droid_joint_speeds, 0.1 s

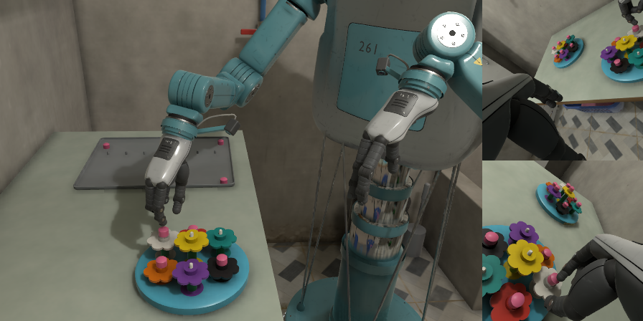R joints 37 17 -31 87 22 -70 13, 570 -153 877, 0 0 -100, 96 28 0, 14, tips 15 26 124, 15 68 125, 7 44 74. L joints 37 29 -47 139 17 -113 58, 388 132 991, 0 0 -100, -100 0 0, 96, tips 15 12 123, 21 -106 124, 4 -106 125. Torso joints 353. Base. Camera 931 357 1290, -65 -61 -44, -69 72 2

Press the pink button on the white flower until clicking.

[-0.06, -0.02, -0.02, -0.11, -0.03, 0.15, -0.02, 0.85, 0.000, 0.000, 0.000, 0.000, 0.000, 0.000, 0.000, 0.000, 0.000, 0.00, 0.00, 0.00, -0.02, 0.00, 0.01, 0.00, 0.00, 0.000, 0.000, 0.000, 0.000, 0.000, 0.000, 0.000, 0.000, 0.000, 0.000, 0.000, 0.000, 0.00]
